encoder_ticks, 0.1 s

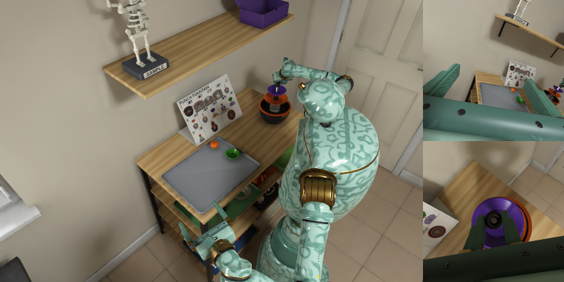R joints 114 121 -107 111 75 -89 -93, 244 -708 277, 25 -55 -80, -91 -41 -1, 27. L joints -4 54 51 112 -82 83 -51, 383 422 498, 70 -71 -7, -69 -70 17, 110. Torso joints 459. Base. Camera 182 870 1289, 22 -68 -70, -96 -27 -4
3339,3424,831,3314,2905,1033,987,27,2000,2664,2625,3321,1110,2993,1464,110,459,0,0,2048

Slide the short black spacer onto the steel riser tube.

3337,3427,820,3315,2893,1046,988,22,2000,2664,2626,3321,1110,2993,1464,110,459,0,0,2048
